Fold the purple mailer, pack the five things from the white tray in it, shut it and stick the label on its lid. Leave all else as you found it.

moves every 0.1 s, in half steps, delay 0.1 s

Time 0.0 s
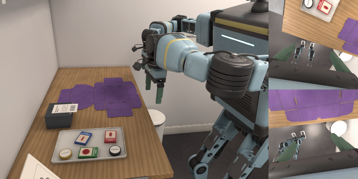C527 R523611531499600500473500596110e576547587 L522599433500600500472500596110e559545366

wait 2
L501500504502498498500
L504500509507494497500
L507500516511490496500e501498494
Re500500500 L511500520515484495500e502496490
L513498527520480491500e504498489
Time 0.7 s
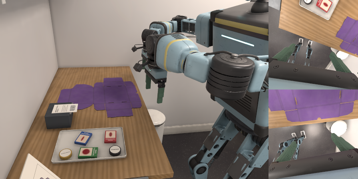C527 R523611531499600500473500596110e576548587 L523599435502600506467495594110e559545365

Re500496500 L514496533524476488500e504500489
L516492537529472485500e504500487
Re500508500 L519486544532466479500e505502483
L518478548535462476500e505500483
L515472551538456472500e506502481
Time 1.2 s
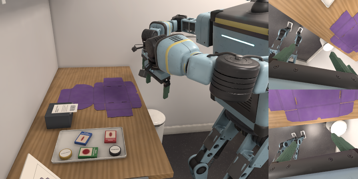C527 R523611531499600500473499596110e576547587 L526597444510595530445480581110e560545362

Re500496500 L511462551538452468500e508502479
L507452550539448462500e508502477
Re500496500 L501442549543444455500e510502475
L490436543544440449500e511504474
L479426537547436443500e513500474
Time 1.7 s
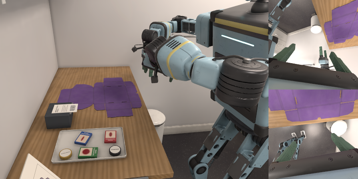C527 R523611531499600500473500596110e576548587 L529584459514569571406486532110e562545356

L467426527546436437500e513504472
L454422516547436431500e513504472
L443422502550434426500e513504472
L429424485551434422500e515502470
L418432469551434420500
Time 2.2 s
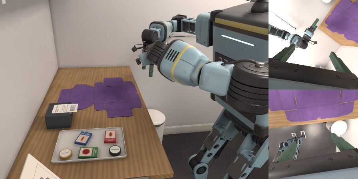C527 R523611531500600500473500596110e576547587 L517563463492528596413546479110e565545349

L411446454554434416500
L408460437556434415500
L409476421556436417500
L411492407558436417500
L419514398557436419500
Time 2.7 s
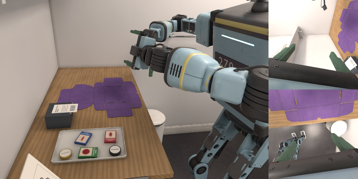C527 R523611531499600500473500596110e576546587 L493552446446505584489599487110e570545341

L428532390559436421500
L441544386556436425500
L458558385556436427500e518496477
L476566386553436432500e516492478
Re502506500 L492572389548436435500e518498479
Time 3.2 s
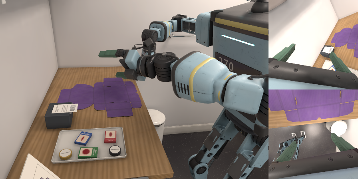C527 R523611531499600500473500596110e576546587 L477563416413521545545573551110e575546334

L507578394544436439500e516500480
Re500496500 L522574402540438446500e515496482
L532578410535440449500e515498484
Re498492500 L541568420530444455500e515496486
L547564429526448458500e515498486
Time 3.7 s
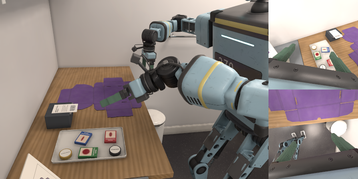C527 R523611531499600500473500596110e576546587 L482583389418556510526523594110e580546329

L551556440521452461500e512500488
L552546448516456466500e510498490
Re500506500 L551542456514462470500e510500492
L547534466511466474500e507500493
L542524471508472479500e507498495
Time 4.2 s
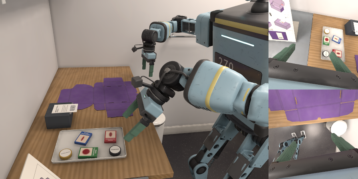C527 R523611531499600500473500596110e576548587 L496597374439579492489502599110e583546326

L534522478505478483500e505500495
Re500498500 L525514484504484487500e503498496
L516510491504488491500
L507502495
hold
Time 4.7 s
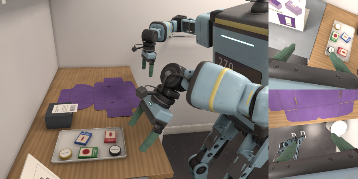C527 R523611531499600500473500596110e576547587 L503601370452587487473500596110e585546324

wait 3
R500502500500502500500
R498504498498504500500e502508500
R499504496496504499500e502516498
R499506494496506497500e500518498
R497508493494508497500e500522498
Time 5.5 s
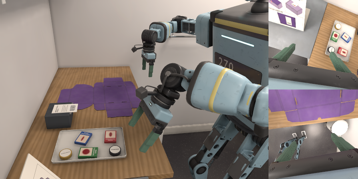C527 R523612530500600499475501597110e576549587 L504601370452587487473500596110e585546324

R498510489494508497500e500528498
R497510485494508497500e497532495
R494512479492510497500e493534493
R492512474491510496500e492536490
R493512468491508496500e488538488
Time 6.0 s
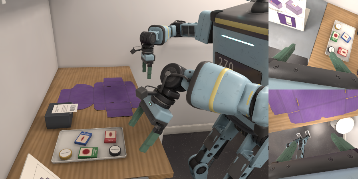C527 R522615527502600493483507598110e575556586 L504601370452587487473500596110e585545324

R493514460491506496500e481542482
R490510455491506496500e476540477
R487508449491504494500e470538474
R486506443493502495500e463534469
R487502439495500495500e457532466
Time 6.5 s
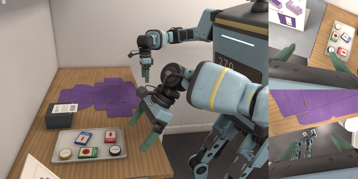C527 R520617516506599484490516598110e570567580 L504601370452587487473500596110e585545324

R485498436494498497500e456526464
R486496432496496497500e451520459
R484488432498494498500e447512456
R484486432500494500500e445506454
R485484434502494500500e448500452
